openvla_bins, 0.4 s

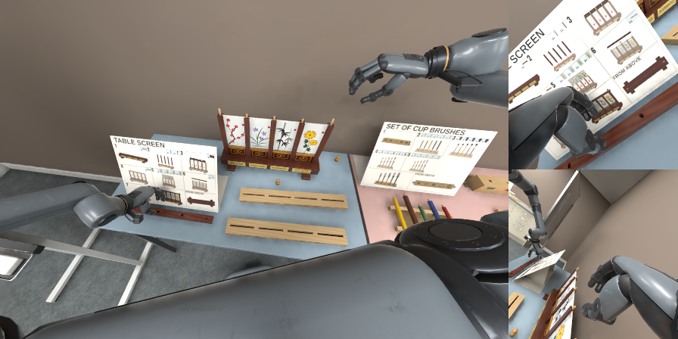R 300 -214 479, -47 38 80, -83 -51 -25, 31, tips 17 23 124, 26 70 124, 6 70 124, -13 40 67. L -392 141 678, 0 57 82, -14 81 -56, 42, tips 16 -17 124, 26 -76 124, 6 -76 125, -13 -40 67. Base. Head -12 55. Camera 722, 0 -57 -82

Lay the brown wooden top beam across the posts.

128 128 128 128 128 128 81 128 128 128 128 128 128 128 128 128 128 128 128 114 140 139 128 130 129 111 128 128 128 128 128 128 128 128 128 128 128 128 128 128 128 128 128
